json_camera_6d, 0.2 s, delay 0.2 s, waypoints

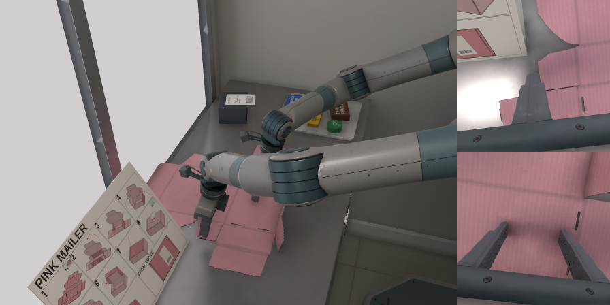R 98 113 1536, -16 74 65, 29 -60 75, 86. L -69 225 1354, -16 74 66, 29 -60 74, 0. Base. Camera 1051, -4 -79 -61
{"right": {"position": [0.098, 0.113, 1.536], "rotation": [-0.945, -0.306, 0.119, 0.287, -0.595, 0.750], "gripper": 0.086}, "left": {"position": [-0.069, 0.225, 1.354], "rotation": [-0.944, -0.306, 0.119, 0.289, -0.602, 0.745], "gripper": 0.000}, "base": [0.000, 0.000, 0.000]}

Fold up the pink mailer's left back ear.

{"right": {"position": [0.099, 0.130, 1.549], "rotation": [-0.944, -0.307, 0.121, 0.287, -0.585, 0.759], "gripper": 0.086}, "left": {"position": [-0.073, 0.231, 1.356], "rotation": [-0.943, -0.311, 0.116, 0.289, -0.596, 0.750], "gripper": 0.000}, "base": [0.000, 0.000, 0.000]}
